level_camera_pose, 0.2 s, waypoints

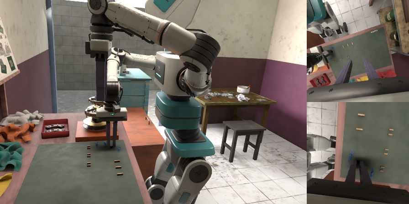R -157 489 935, 0 100 0, -97 0 -25, 13. L -147 191 684, 0 100 0, 10 0 -99, 44. Base. Camera 1368, 2 29 96, 100 -7 0
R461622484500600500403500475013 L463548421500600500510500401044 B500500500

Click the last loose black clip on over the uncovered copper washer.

R460615484500600500403500475000
